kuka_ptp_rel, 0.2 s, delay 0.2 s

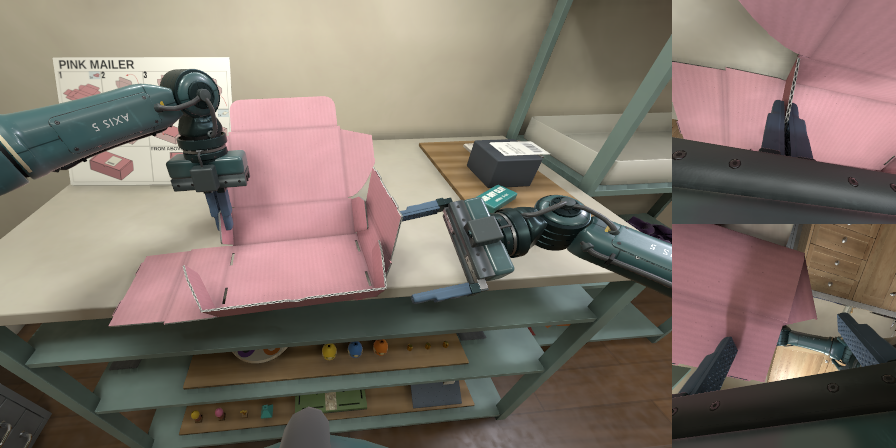R joints 46 68 -53 112 -31 54 -107, 392 -133 951, -3 98 -20, -89 -11 -45, 109. L joints 97 28 -90 73 -78 100 -131, 524 157 925, -15 -2 -99, 5 -100 1, 2. Torso joints 298. Base. Camera 115 -7 1237, 78 -7 -63, -8 -100 0

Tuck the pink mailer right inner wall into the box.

R: PTP_REL {A1 -0.38, A2 -0.16, A3 0.17, A4 0.17, A5 0.01, A6 -0.59, A7 -0.66}
R: GRIP(110.0)
L: PTP_REL {A1 0.36, A2 5.06, A3 -2.29, A4 16.00, A5 -13.96, A6 -5.95, A7 11.68}
L: GRIP(0.0)
